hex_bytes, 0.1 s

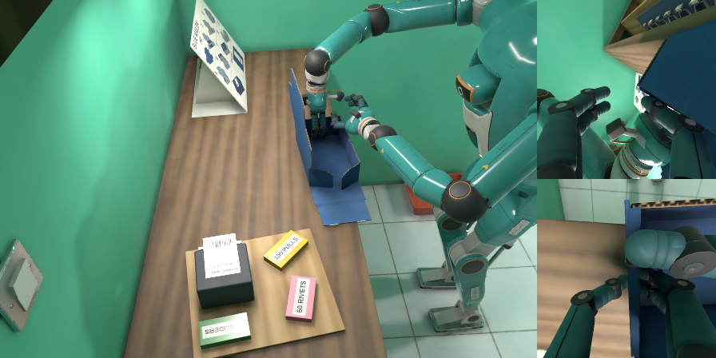R 99 880 1170, 0 100 1, 14 1 -99, 3, tips 0 -3 143, 12 17 145, -12 17 145. L 179 807 1172, -34 20 92, -80 45 -40, 42, tips 0 29 145, 12 -30 147, -12 -30 147. Base. Camera 907, -4 68 73, 100 6 0

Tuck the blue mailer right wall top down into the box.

800800800800800800FFF8008008008008008008008008007FC8087FF800800800A2D80080E805800800800800800800800800800
